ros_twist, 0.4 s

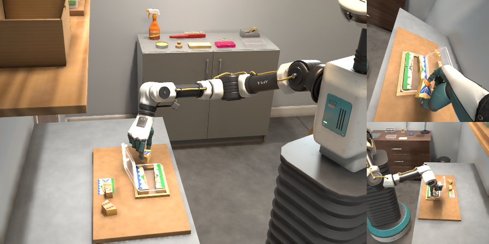R 434 -504 97, -5 -4 -100, 79 62 -6, 27, tips 15 17 125, 15 75 126, 6 44 66, -10 42 59, -21 40 54. Base. Camera 1057 676 952, -49 -73 -48, -84 54 4

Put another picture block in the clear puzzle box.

twist: {linear: {x: 0.004, y: 0.062, z: -0.018}, angular: {x: 0.00, y: -0.01, z: 0.63}}
gripper: {position: 0.012}
thumb: {thumb_x: 0.000, thumb_y: 0.000, thumb_z: 0.000}
index: {index_x: 0.000, index_y: 0.000, index_z: 0.000}
middle: {middle_x: 0.000, middle_y: 0.000, middle_z: 0.000}
ring: {ring_x: 0.000, ring_y: 0.000, ring_z: 0.000}
little: {little_x: 0.000, little_y: 0.000, little_z: 0.000}
cmd_vel: {linear: {x: 0.000, y: 0.000}, angular: {z: 0.000}}
